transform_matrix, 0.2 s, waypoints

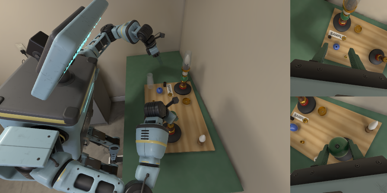R 528 10 965, 45 37 -81, 62 -78 -1, 53. L 505 386 1075, 41 4 -91, 12 -99 1, 58. Base. Camera 419 -413 1598, -3 68 -74, 100 -4 -8
right matrix: 0.636 0.625 0.453 0.528 0.503 -0.781 0.371 0.010 0.585 -0.008 -0.811 0.965; gripper: 0.053
left matrix: 0.906 0.120 0.406 0.505 0.112 -0.993 0.044 0.386 0.409 0.006 -0.913 1.075; gripper: 0.058
base: 0.000 0.000 0.000

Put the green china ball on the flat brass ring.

right matrix: 0.635 0.625 0.454 0.528 0.498 -0.781 0.377 0.010 0.590 -0.014 -0.807 0.928; gripper: 0.047
left matrix: 0.906 0.120 0.406 0.505 0.112 -0.993 0.044 0.386 0.408 0.006 -0.913 1.075
